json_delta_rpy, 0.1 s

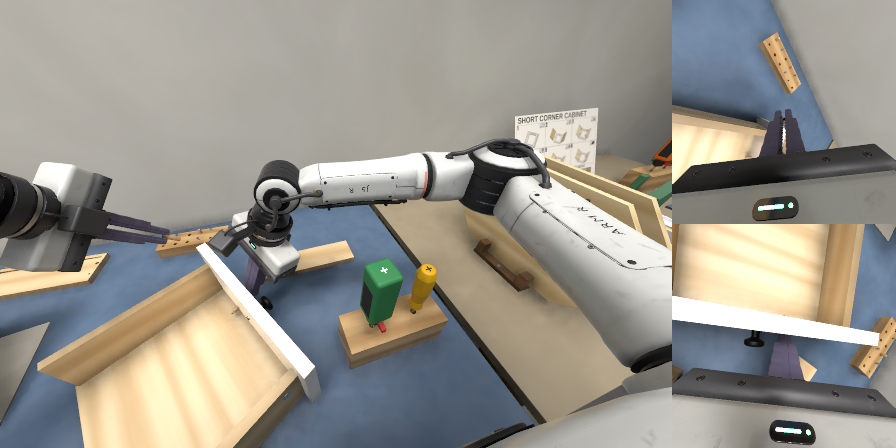R 461 59 67, 8 36 -93, 84 47 26, 0. L 549 198 185, 56 -27 -78, 69 -36 63, 6. Base. Camera 151 -26 469, 73 -23 -64, -30 -95 0

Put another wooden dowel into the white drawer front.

{"left": {"position": {"x": -12.9, "y": -1.7, "z": 6.4}, "rotation": {"roll": -3.8, "pitch": 1.2, "yaw": 1.6}, "grip": 0.00}}
